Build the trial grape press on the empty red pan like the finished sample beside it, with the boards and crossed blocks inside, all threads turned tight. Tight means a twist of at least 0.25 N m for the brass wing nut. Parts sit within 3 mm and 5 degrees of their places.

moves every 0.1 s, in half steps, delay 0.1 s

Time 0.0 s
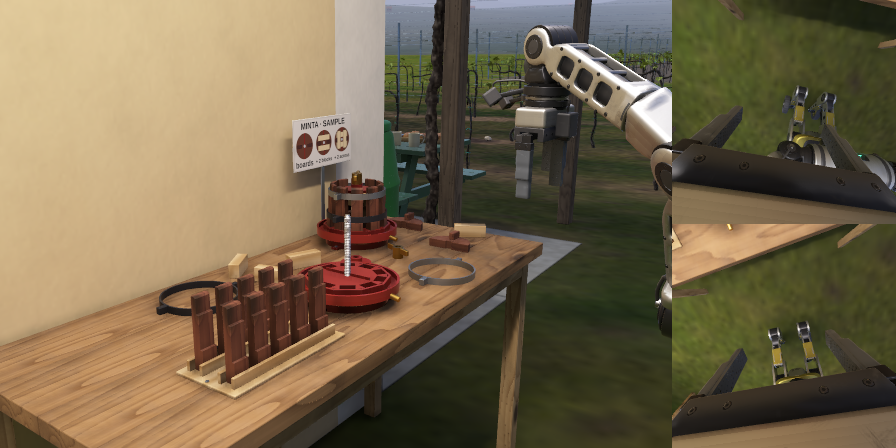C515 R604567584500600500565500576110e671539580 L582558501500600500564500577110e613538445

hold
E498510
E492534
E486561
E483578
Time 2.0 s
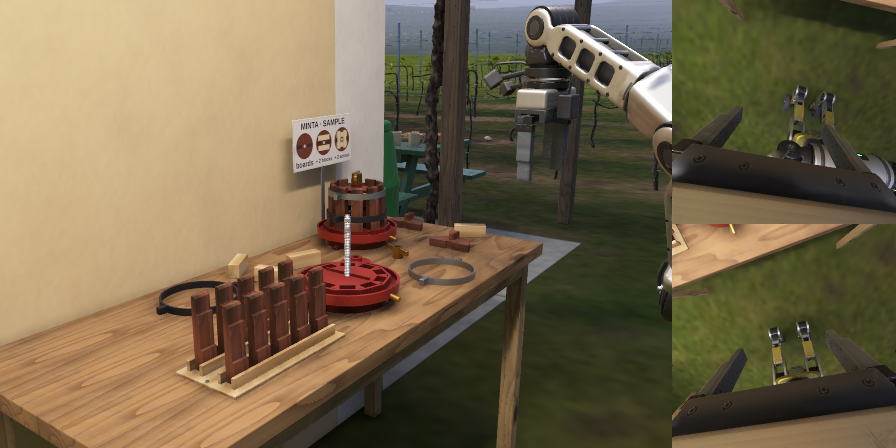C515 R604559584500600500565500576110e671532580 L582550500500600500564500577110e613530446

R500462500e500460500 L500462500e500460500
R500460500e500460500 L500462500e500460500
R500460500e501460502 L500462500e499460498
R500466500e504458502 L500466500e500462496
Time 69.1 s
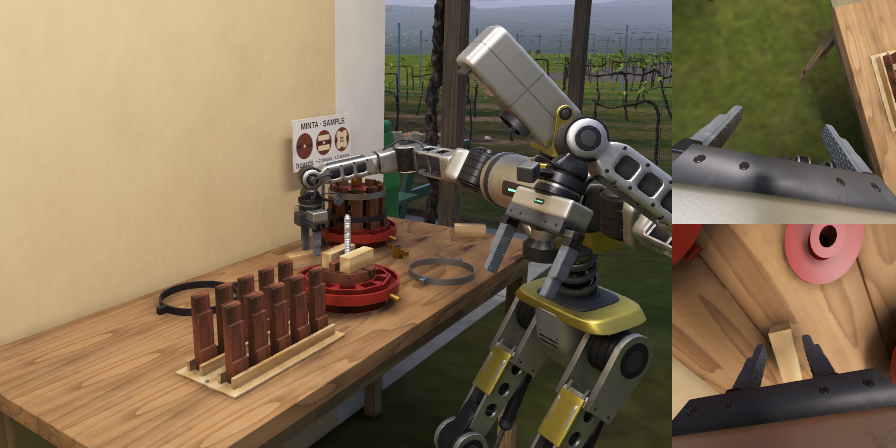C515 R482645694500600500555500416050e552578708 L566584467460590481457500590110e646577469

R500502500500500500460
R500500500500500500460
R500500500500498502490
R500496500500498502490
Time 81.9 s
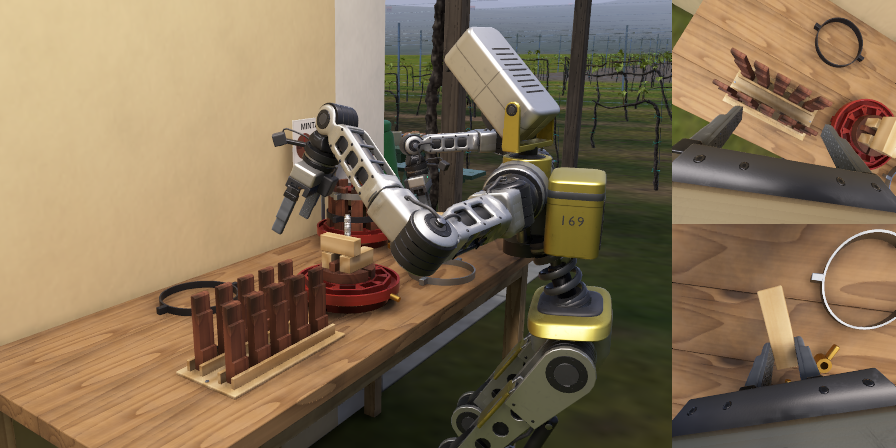C515 R567624717525597493471501404029e627570731 L480585551459590516536500593110e537577495

R429474407500512500500
R429476404500512500500
R429476404499512501500
R429476407499512501500e412472467
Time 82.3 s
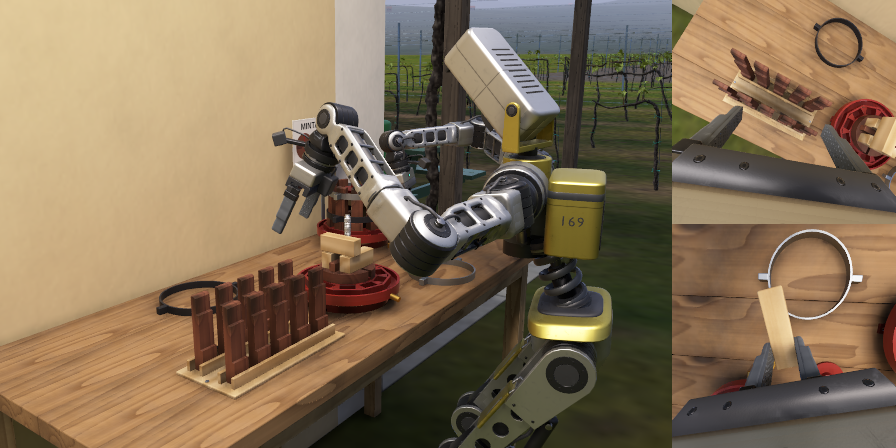C515 R551619696524597491463501407029e607564729 L480584551459590516536500593110e536578496

R429476407499512501500e412470458
R429474407500512500500
R430474406500514500500
R432476407499514501500
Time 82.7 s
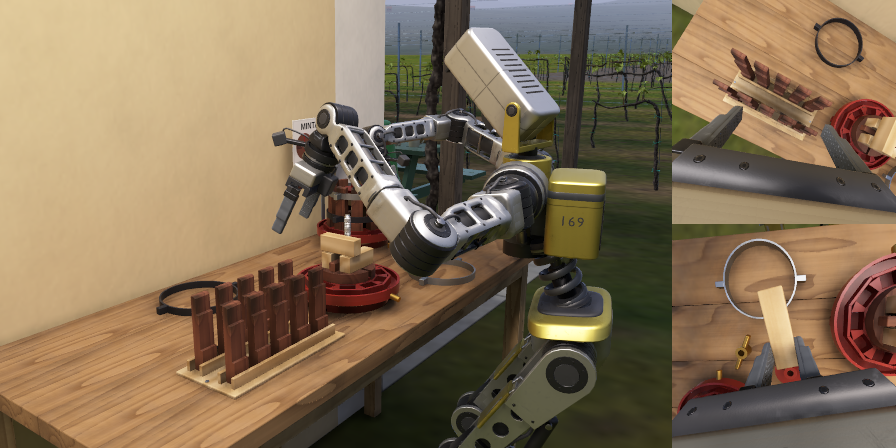C515 R535613676523597489454501411029e588558719 L480584551459590516536500593110e536578496

R430476408499512501500
R430476408500512500500
R433478408500510500500
R437484416499510501500
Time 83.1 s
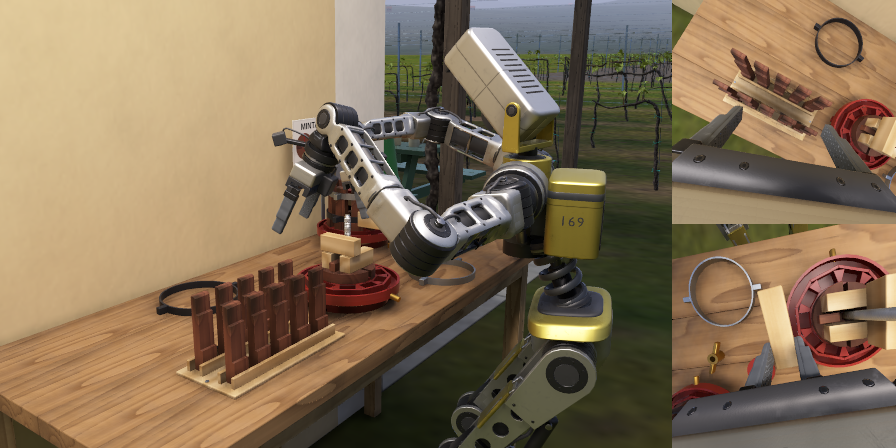C515 R520608655522597487446501416029e570555704 L480585551459590516536500593110e536578496

R446500430499510501500
R456514445499508501500
R472524463
R484524479
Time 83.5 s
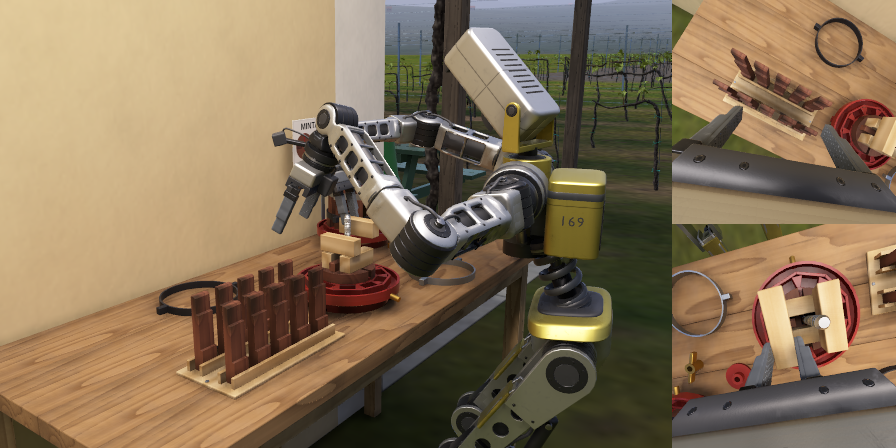C515 R509609641521597485441500419029e559556689 L480585551459590516536500593110e536578496

R491518492500500500500
R496510496
R499504499
hold
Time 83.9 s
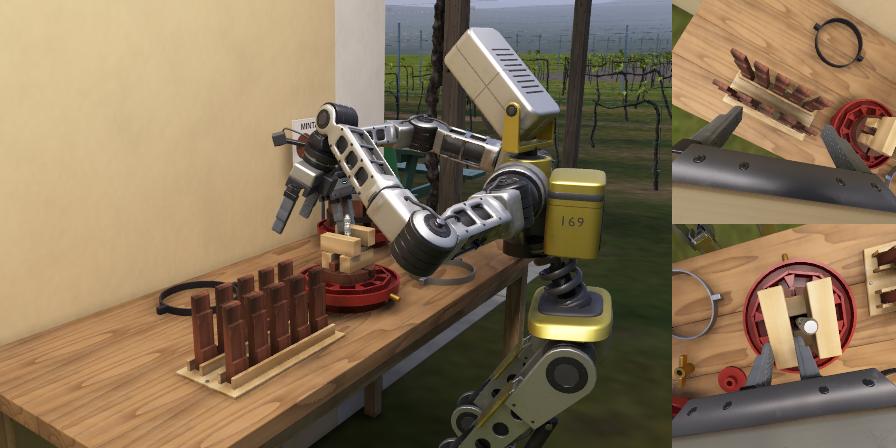C515 R508612638521597485441500420029e557558685 L480585551459590516536500593110e536578496

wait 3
R497504497
R497510494
R497514494
R499514499500502500500
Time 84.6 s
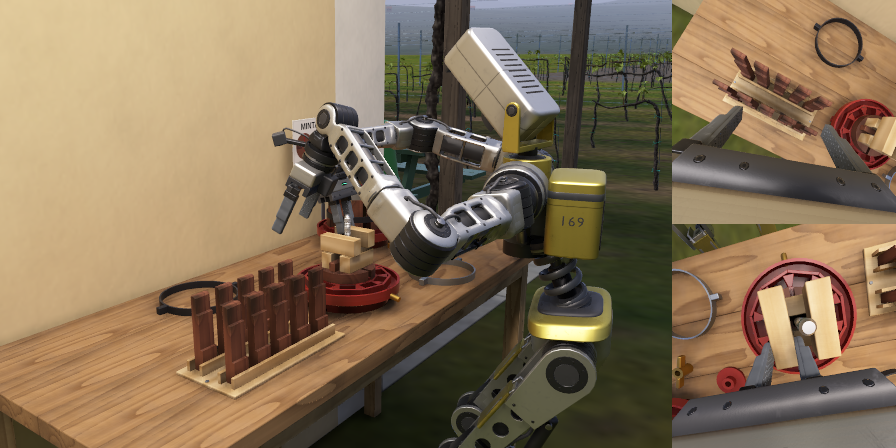C515 R507613638521597485441500419029e557559685 L480585551459590516536500593110e536578495

hold
R501502501
R500502500
hold
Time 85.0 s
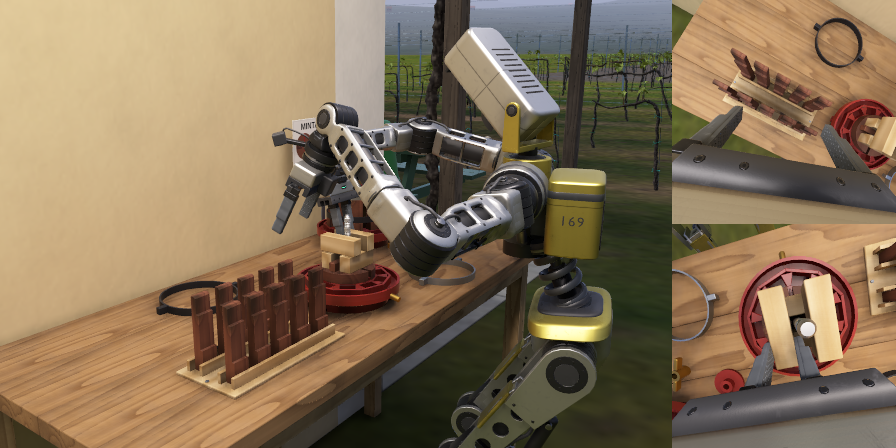C515 R507615638521597484440500420029e557560685 L480584551459590516536500593110e536578495

R500502500500500500510
R500502500500500500508
hold
hold
R500496500
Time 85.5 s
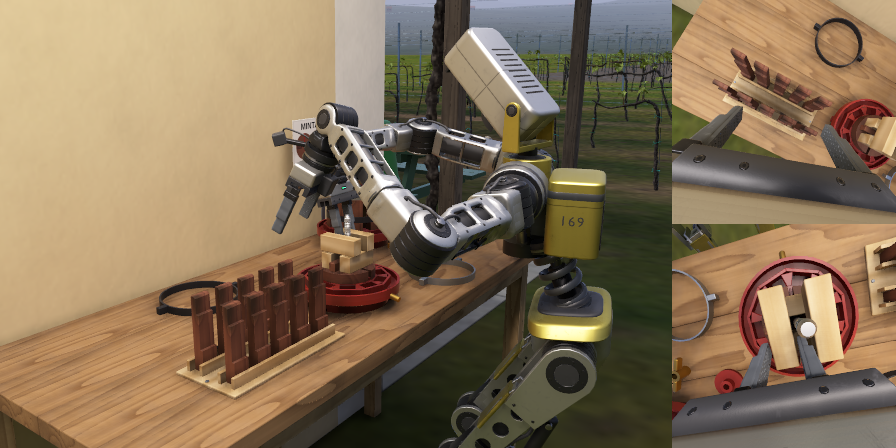C515 R507616638521597485440500420037e557560685 L480585551459590516536500593110e536578495

R500478500
R500460503
R502454516501500501500
R504460535503498503500e518470518
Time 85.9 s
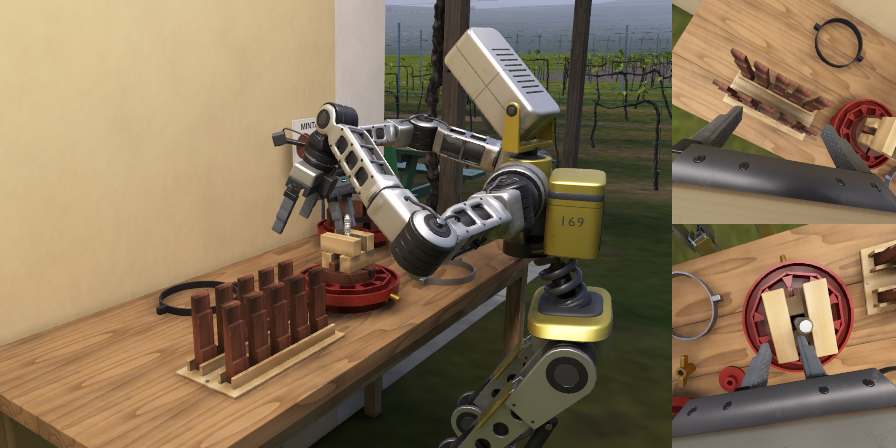C515 R507610638521597485440500420037e557558685 L480584551459590516536500593110e536578496

R510488566504498507500
R512518593506500508521
R512538605507500510500
R512548605507500510500
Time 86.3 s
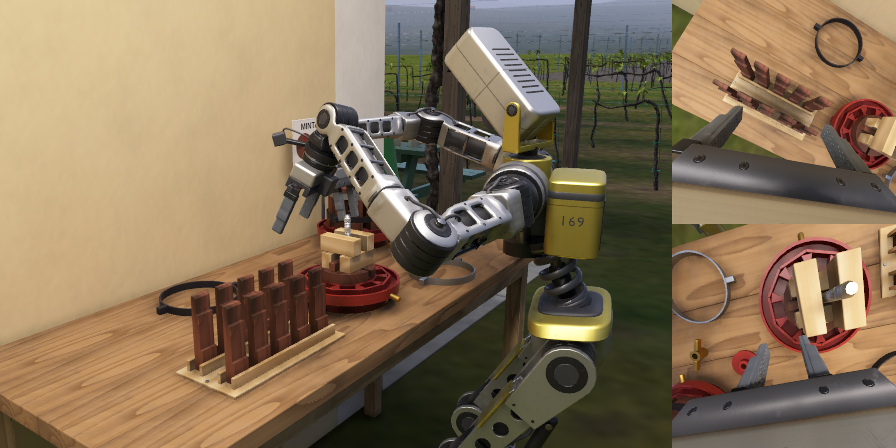C515 R509609654516598488440500420056e563554694 L480584551459590516536500593110e536578495

R513558600507500510500
R512566596507500510500
R512570593509500511500
R510572589510500510500
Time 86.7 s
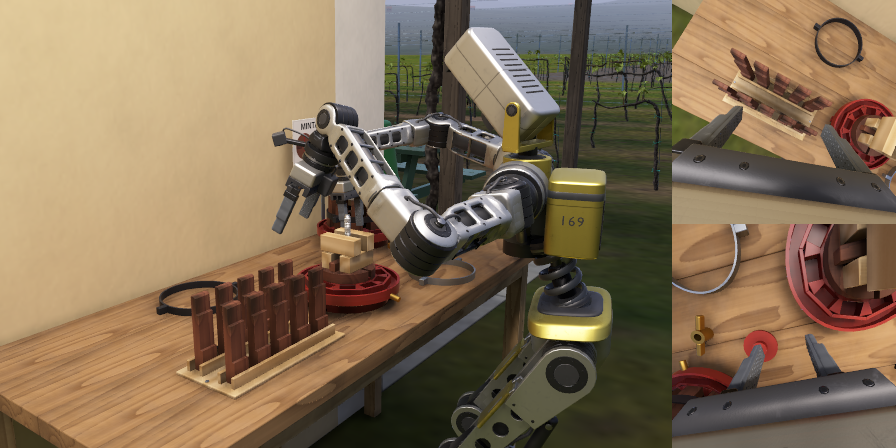C515 R512622676508600494440500420058e572559708 L480584551459590516536500593110e536578495

R509568579509500508500
R509564568506500508500
R506554545504500507500
R502544524
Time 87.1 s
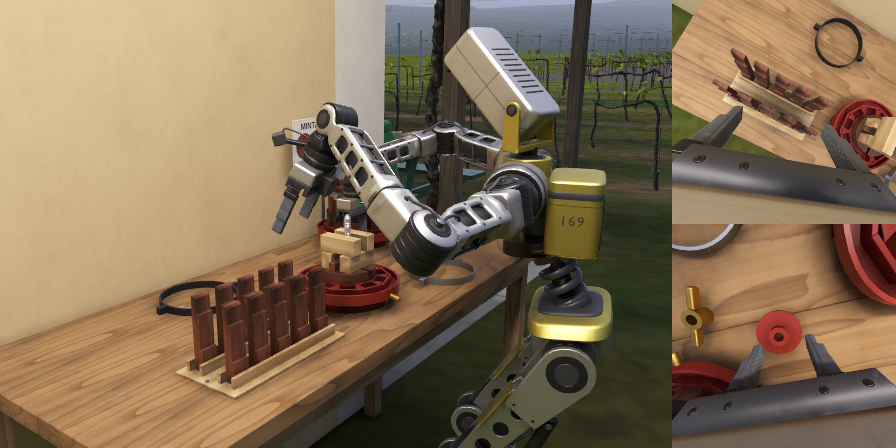C515 R514637693501600499440500420058e579566716 L480584551459590516536500593110e536578495

R500526508
hold
hold
hold
hold
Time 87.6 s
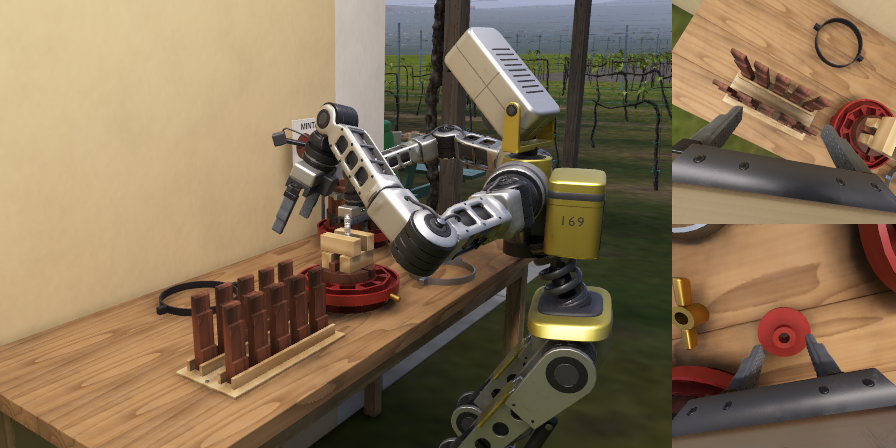C515 R514642695500600500441500420058e580569717 L480584551459590516536500593110e536578495

R500516500
R501532499
R501540499e493510496
R500536500501500501500
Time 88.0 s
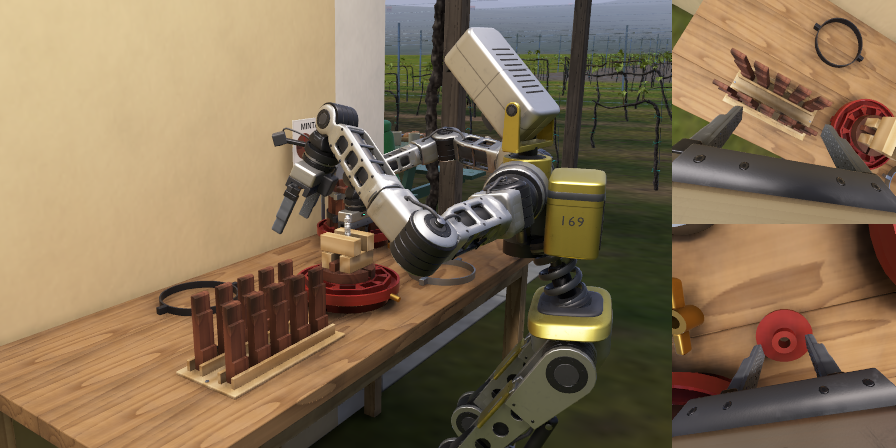C515 R514646694500600500441500420058e580570717 L480584551459590516536500593110e536578495

R500524500
R500510500500500500460
R500502500500500500460
R500500500500500500460
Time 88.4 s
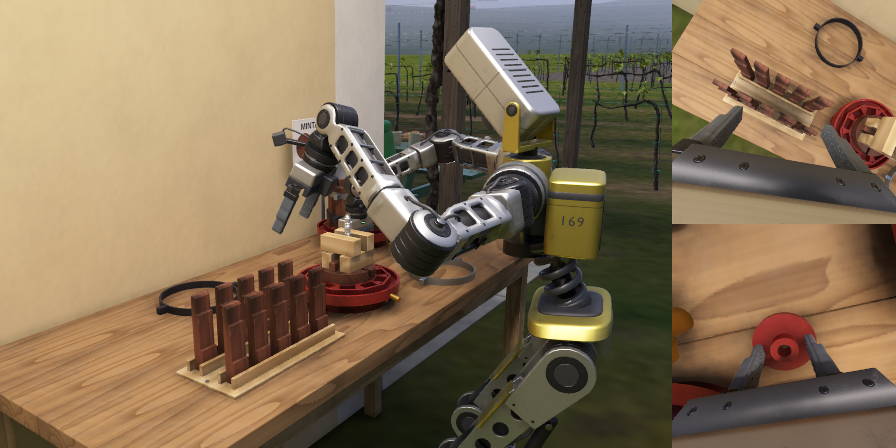C515 R514651694500600500441500420040e579572716 L480584551459590516536500593110e536578495

R500500500500500500490
R500496500500500500490
R500478500500500500490
R499452496
R497428480
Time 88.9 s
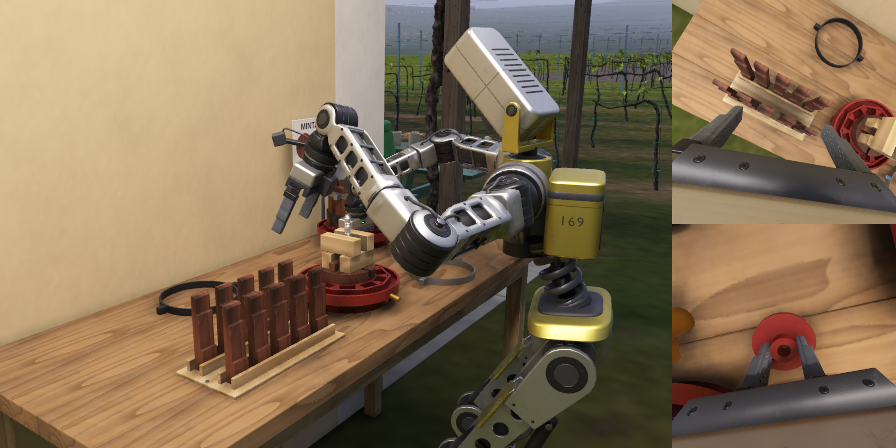C515 R514649694500600500441500420035e579571717 L480585551459590516536500593110e536578495

R496416462
R494408441
R494406426
R492406422
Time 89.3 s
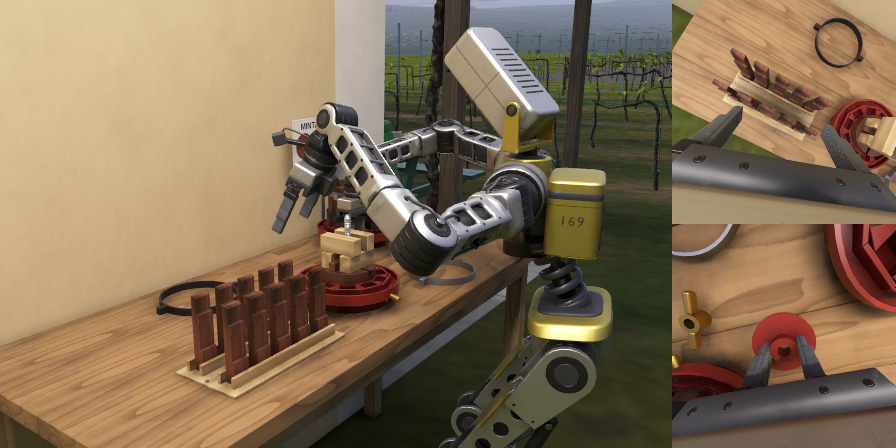C515 R513632687500600500441500420035e579563715 L480584551459590516536500593110e536578495

R491406421
R491406418
R491410415
R490420408e471454441
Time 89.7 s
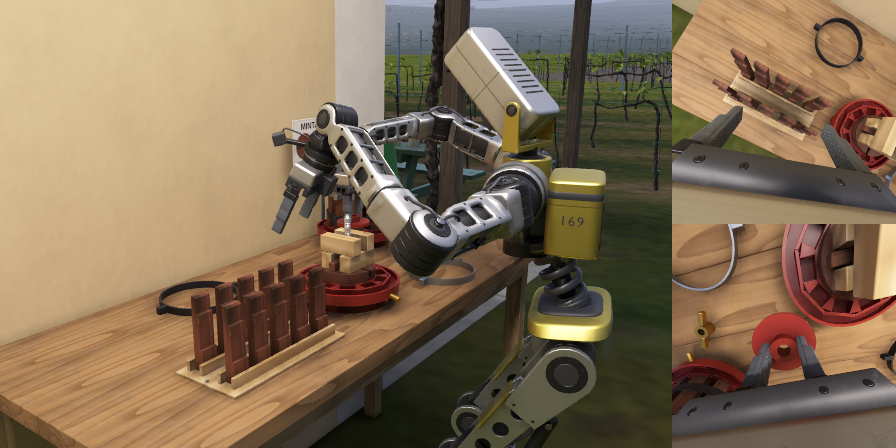C515 R512612669500600500441500420035e573553707 L480585551459590516536500593110e536578495

R491430401e469458432
R490444397e467468428
R491460398
R492474408
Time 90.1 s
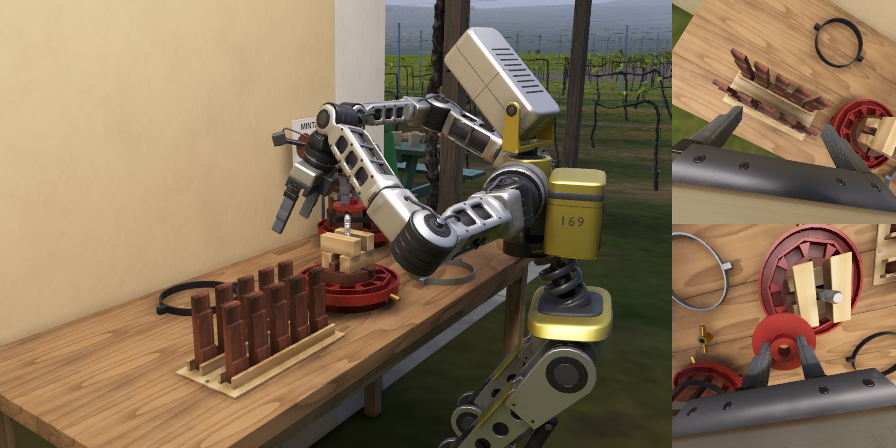C515 R510597648500600500441500420035e566545692 L480584551459590516536500593110e536577495

R494484424
R494498449
R496510470
R497512486
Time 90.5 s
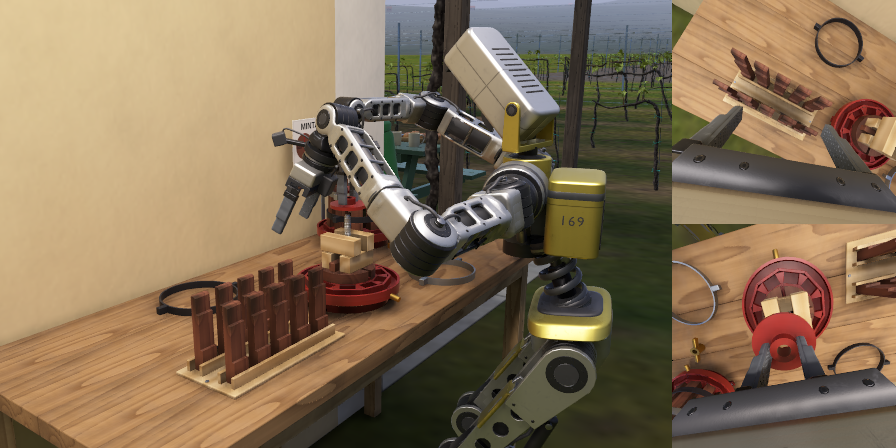C515 R508594631500600501441500420035e561543680 L480585551459590516536500593110e536577495

R499506493
hold
hold
hold
